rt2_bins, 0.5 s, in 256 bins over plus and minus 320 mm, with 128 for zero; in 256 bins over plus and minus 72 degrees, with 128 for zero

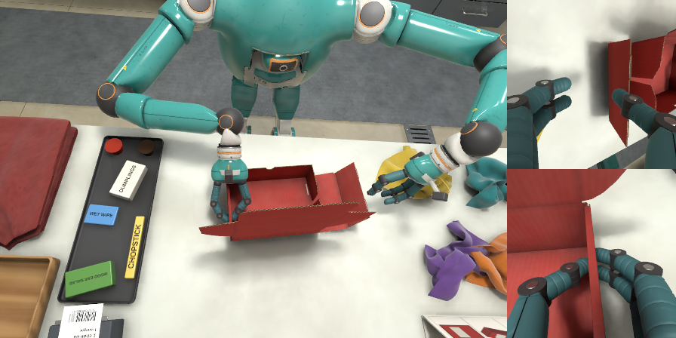R 602 -117 41, 82 6 -57, 8 -100 2, 0, tips 0 -9 143, 12 9 145, -12 9 146. L 541 266 86, 22 -51 -83, 0 -85 52, 46, tips 0 33 145, 12 -31 147, -12 -31 147. Base. Camera 807 -104 742, -44 6 -90, -2 100 7

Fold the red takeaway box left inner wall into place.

0 128 128 128 128 128 128 254 128 128 128 128 128 128 128 128 128 136 107 116 88 125 122 155 128 128 128 128 128 128 128 128 128 128 128 128
